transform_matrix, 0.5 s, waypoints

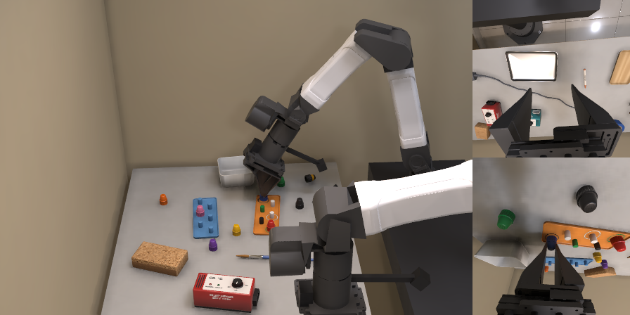R 428 -361 32, 51 0 -86, 1 100 1, 16. L 306 302 190, 1 0 -100, -2 100 0, 75. Camera 469 1142 1044, 2 -85 -52, -100 0 -4
right matrix: -0.859 0.011 0.512 0.428 0.012 1.000 -0.001 -0.361 -0.512 0.005 -0.859 0.032; gripper: 0.016
left matrix: -1.000 -0.019 0.006 0.306 -0.019 1.000 0.004 0.302 -0.006 0.004 -1.000 0.190; gripper: 0.075

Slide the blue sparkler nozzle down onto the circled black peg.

right matrix: -0.856 0.011 0.517 0.429 0.012 1.000 -0.002 -0.361 -0.517 0.005 -0.856 0.030; gripper: 0.031
left matrix: -1.000 -0.020 0.006 0.306 -0.020 1.000 0.004 0.302 -0.006 0.004 -1.000 0.190
